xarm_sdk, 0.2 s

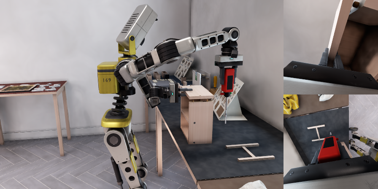R 527 -315 1188, 0 0 -100, -98 -20 -1, 42. L 402 -29 1069, 100 7 0, 0 0 -100, 16. Base. Camera 192 -1452 1432, -5 97 -25, 100 4 -3
right.set_servo_cartesian([527.4, -315.4, 1187.7, -179.7, 0.2, -78.2])
right.set_gripper_position(323)
left.set_servo_cartesian([401.7, -29.2, 1069.3, -90.0, 0.2, -86.0])
left.set_gripper_position(122)
base.move(0.0, 0.0, 0.0)

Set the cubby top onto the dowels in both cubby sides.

right.set_servo_cartesian([526.9, -315.3, 1189.0, -179.6, 0.2, -78.2])
right.set_gripper_position(247)
left.set_servo_cartesian([400.3, -29.1, 1067.2, -89.6, 0.2, -86.0])
left.set_gripper_position(0)
base.move(-0.3, 0.0, 0.0)
